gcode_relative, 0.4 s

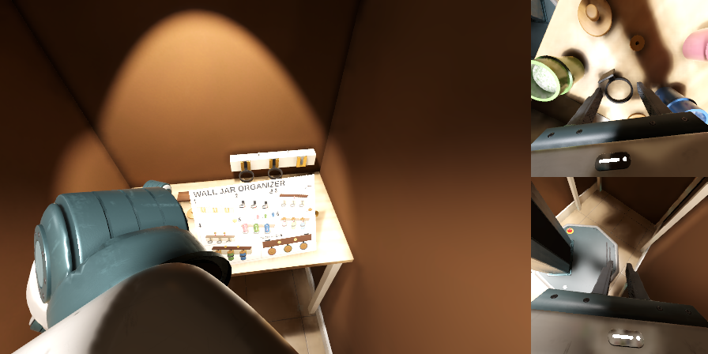R 187 -175 701, 18 56 -81, 98 -17 10, 30. L 171 643 834, 3 1 -100, -22 98 0, 82. Base. Head 48 46. Camera 104 61 1651, 46 52 -72, 75 -66 0

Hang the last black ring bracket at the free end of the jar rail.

T2 G91 G1 X-0.2 Y-0.4 Z0.4 A0.0 B-0.1 C0.0 S52.8
